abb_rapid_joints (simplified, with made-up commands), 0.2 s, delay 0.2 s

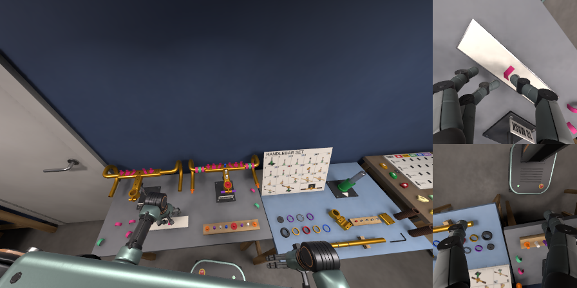R joints -40 14 128 12 -88 -85, 203 -270 944, -2 2 -100, -6 100 2, 126, tips 0 -75 146, 12 74 147, -12 74 147. L joints -11 9 91 9 -81 -41, 335 288 843, -3 0 -100, -75 66 2, 35, tips 0 18 146, 12 -52 147, -12 -16 146. Torso joints 932. Base. Head 6 47. Camera 130 9 1693, 68 7 -73, 11 -99 0
T_ROB_R: MoveAbsJ [-39.5,14.3,127.7,12.3,-88.0,-84.9], v10, fine, tool0;
T_ROB_R: g_MoveTo 126.1;
T_ROB_R: Set_thumb [0.0,-74.9,145.6];
T_ROB_R: Set_index [11.5,73.7,146.7];
T_ROB_R: Set_middle [-11.5,73.7,146.7];
T_ROB_L: MoveAbsJ [-11.4,8.6,90.9,8.8,-81.2,-41.1], v10, fine, tool0;
T_ROB_L: g_MoveTo 34.7;
T_ROB_L: Set_thumb [0.0,17.7,145.7];
T_ROB_L: Set_index [11.5,-52.3,147.1];
T_ROB_L: Set_middle [-11.5,-15.9,146.4];
Set_torso [931.8];
Set_base [0.0,0.0,0.0];
Set_head [6.2,47.1];

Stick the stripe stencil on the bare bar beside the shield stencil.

T_ROB_R: Set_index [11.5,73.6,146.8];
T_ROB_R: Set_middle [-11.5,73.6,146.8];
T_ROB_L: MoveAbsJ [-10.9,8.2,87.9,8.5,-78.6,-41.2], v60, fine, tool0;
T_ROB_L: g_MoveTo 35.0;
T_ROB_L: Set_thumb [0.0,17.7,145.6];
T_ROB_L: Set_index [11.5,-52.7,147.1];
T_ROB_L: Set_middle [-11.5,-16.0,146.4];
Set_base [0.2,0.0,0.0];
